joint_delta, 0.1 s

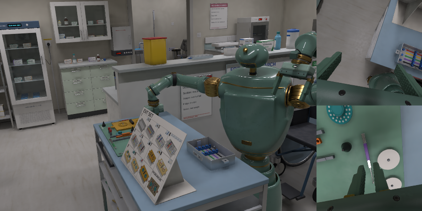R joints 89 102 -78 116 126 -106 -13, 351 -507 80, 0 1 -100, -88 48 1, 18. L joints 143 58 -85 105 152 -121 73, 477 262 389, 41 -18 -89, -38 -93 1, 110. Torso joints 230. Base. Camera 1574 504 679, -75 -60 -29, -61 79 -5

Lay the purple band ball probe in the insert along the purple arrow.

R485502470498450559491500 B500500500
